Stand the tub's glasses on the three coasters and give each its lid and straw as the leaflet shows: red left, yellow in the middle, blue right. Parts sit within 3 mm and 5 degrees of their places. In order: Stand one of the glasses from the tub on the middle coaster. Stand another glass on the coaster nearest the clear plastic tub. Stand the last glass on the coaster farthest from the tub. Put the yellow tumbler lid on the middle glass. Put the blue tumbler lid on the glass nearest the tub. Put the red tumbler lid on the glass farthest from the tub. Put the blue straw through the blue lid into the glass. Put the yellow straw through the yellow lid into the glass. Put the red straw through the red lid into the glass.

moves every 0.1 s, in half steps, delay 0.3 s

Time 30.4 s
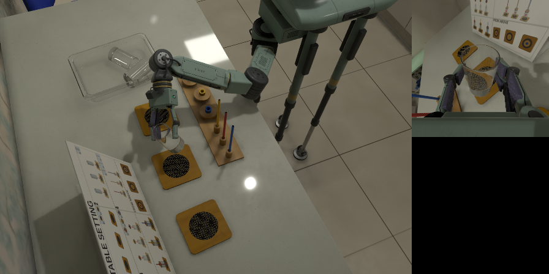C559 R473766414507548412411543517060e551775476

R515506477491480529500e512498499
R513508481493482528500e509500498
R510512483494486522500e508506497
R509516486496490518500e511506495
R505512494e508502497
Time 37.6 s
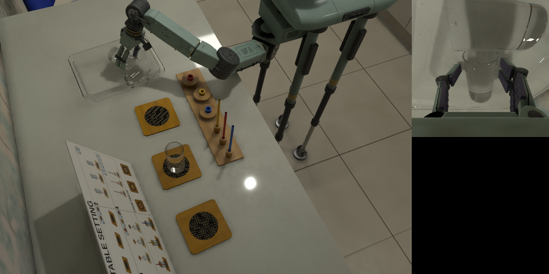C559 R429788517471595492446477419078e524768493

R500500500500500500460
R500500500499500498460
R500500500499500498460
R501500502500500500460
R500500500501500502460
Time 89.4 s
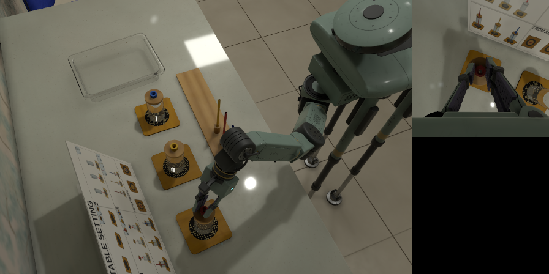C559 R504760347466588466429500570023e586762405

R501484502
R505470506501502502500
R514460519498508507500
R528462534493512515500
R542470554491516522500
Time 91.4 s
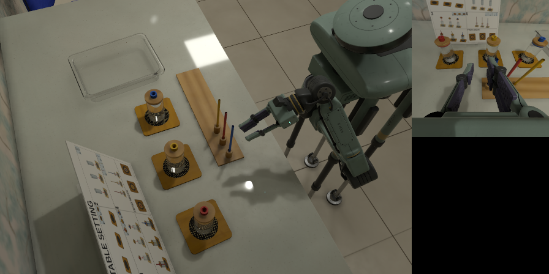C559 R540748407416546472468498595027e637790390

R500500503
hold
hold
R485508496500500503500
R468516494499500506500
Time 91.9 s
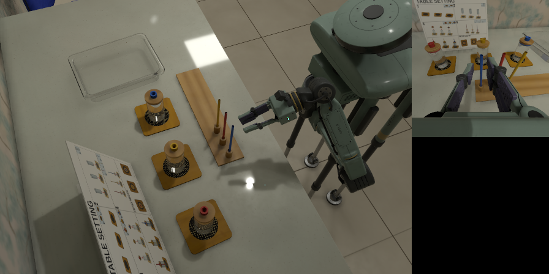C559 R539749413411539477475500597027e636795389

R457520492499502506500
R460516492499502506500
R467512492
R474510495500500503500
R485506496
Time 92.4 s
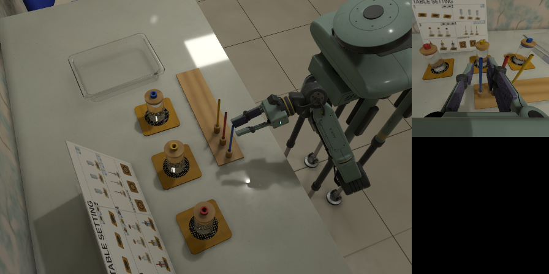C559 R532752412409536477475500597027e634798388

hold
R500500500
R500500500500500500472
hold
hold
hold
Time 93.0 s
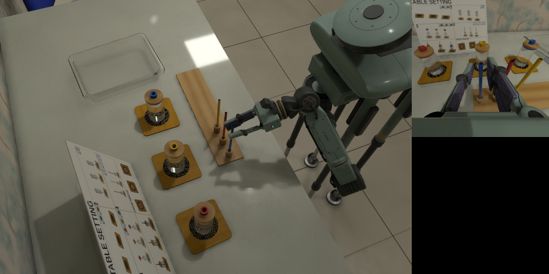C559 R527754411409534477476500597027e631800388

hold
hold
hold
hold
hold
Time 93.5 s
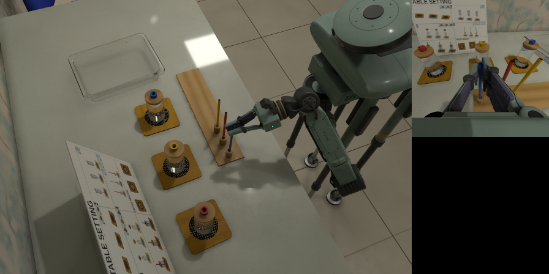C559 R527754411409534477476500597007e631800388

hold
R500480500
R500456500
R501436502
R497428502
R474428512
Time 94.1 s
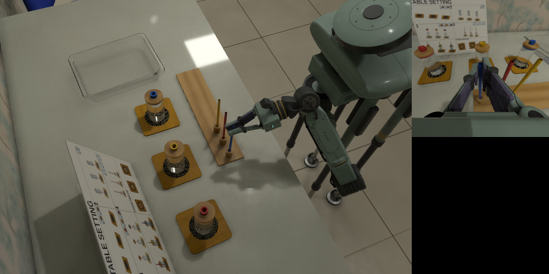C559 R527753410409534477476499597006e631799388

R451436524500500503500
R427452539
R414464546499500506500e430446517
R408472550e425450520
R407476553e428452523
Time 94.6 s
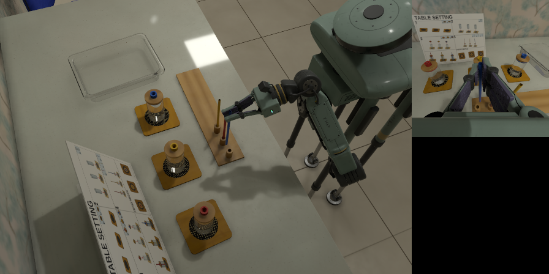C559 R522735413409535478476499597006e624783390

R409478555
R411478555500498503500
R411478558e400476536
R412478560e372500542
R413480561501498502500e366510551
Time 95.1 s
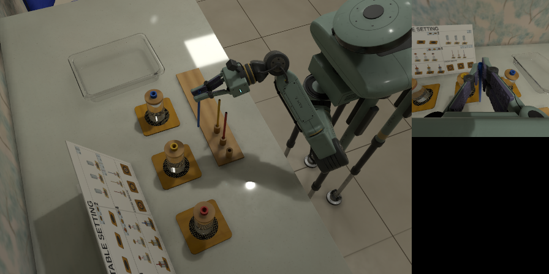C559 R501728424408533477476499597006e605768396

R417476563e374504565
R426474564498496501500e392498572
R432474563499494498500e411486578
R445478553499494498500e436480572
R459480545499494498500e447488564
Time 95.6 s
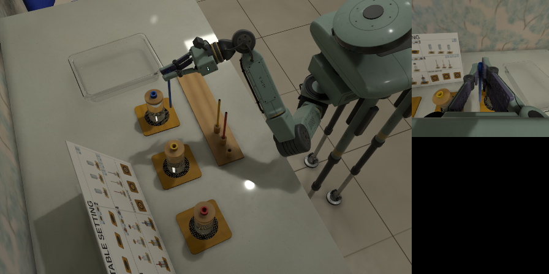C559 R475721441409533476474498597006e575765409

R477492527e467498539
R493498510
hold
hold
R497514500
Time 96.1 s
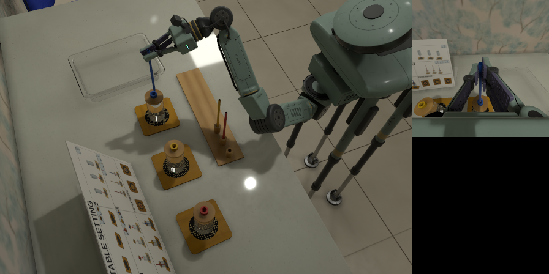C559 R462716454410535472470500595006e557762426

R493526498502500499500
R493532498
R497532500
R500534500
R500540497500496500500
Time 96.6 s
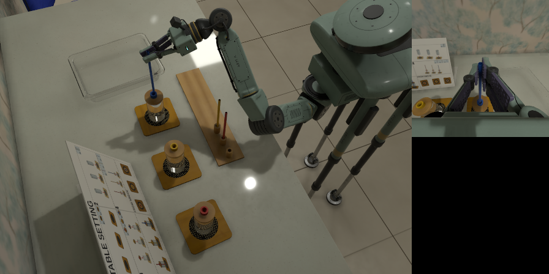C559 R462718454410534472470500595006e557763425

R499552498500486500500
R500560500500474500500
R498562501499468498500
R498556501500466497500e478502524
R501554502502466499500
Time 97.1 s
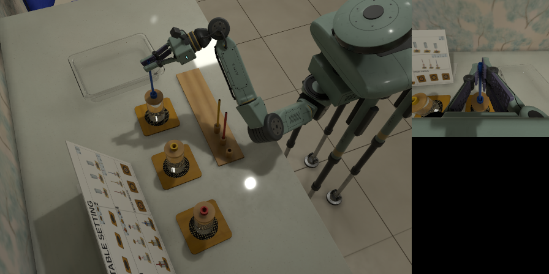C559 R461727454411534470468499595006e557769421

R500554500500466500500
R500548500500472500500
R500540500500480500500e492496513
R502532499500488500500e502490503
R502526499e506492498
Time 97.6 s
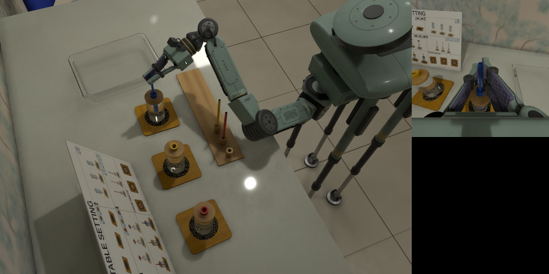C559 R461744454425534443439499580006e552770426

R500520500e504500495
R500516500502500499500
hold
hold
hold
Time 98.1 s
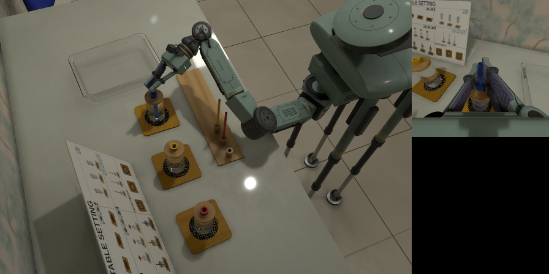C559 R461752454431534436432499573006e552769427

R500500500500500500520
hold
hold
hold
hold
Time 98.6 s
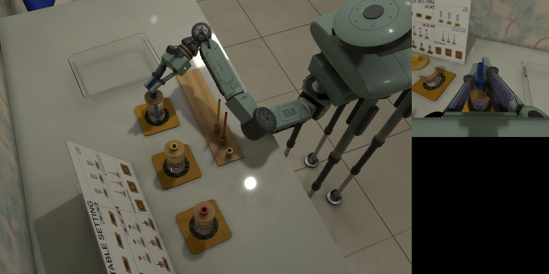C559 R461753454431535436431499573007e552770426

hold
R508494507
R519486519
R538474532500502500500
R558464539500504500500
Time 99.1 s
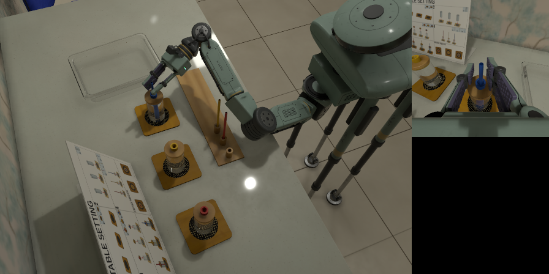C559 R461753454432535436431499573026e552770426

R577468528500510503500
R592482507501518504500e550496446
R599498487502522506503e570504423
R603504474501520504500e584504418
R602508470500516503500e593500424
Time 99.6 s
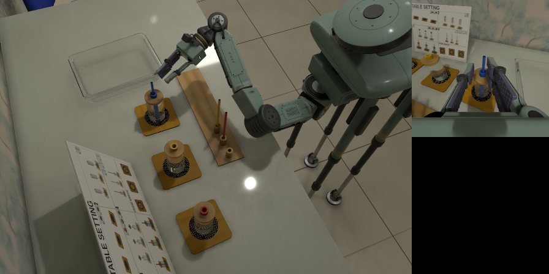C559 R476746461427533440436498577026e554766426

R601510468500512500500e602494433
R600510467502508499500e606492445
R600506467500504497500e618482455
R595504467499500496500e615480467
R591504468498496494500e610480481
